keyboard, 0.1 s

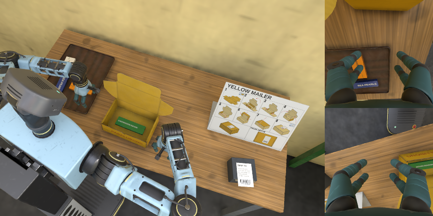R 128 1116 383, 0 100 0, -86 0 52, 50, tips 19 -33 131, 19 33 131, -19 33 131, -19 -33 131. L -269 1167 671, 1 100 0, -35 0 -93, 75, tips 18 46 131, 19 -46 131, -19 -45 131, -19 46 131. Base. Camera 2085, 9 88 47, 99 -10 0

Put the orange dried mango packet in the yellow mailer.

R> x1 L> a12 f2 w25 q2
